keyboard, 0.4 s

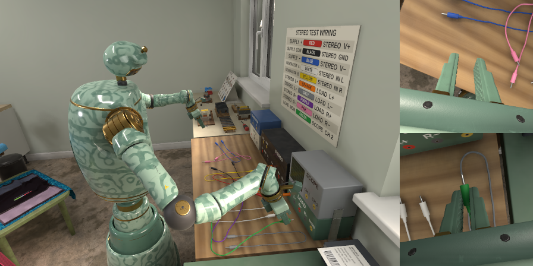R 261 630 624, 41 91 4, 10 0 -100, 11. L -21 532 1316, 38 91 12, 27 2 -96, 23. Base. Camera 707, -3 41 91, 100 7 0

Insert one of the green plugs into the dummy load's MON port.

R> d29 f32 s12 e3 x10
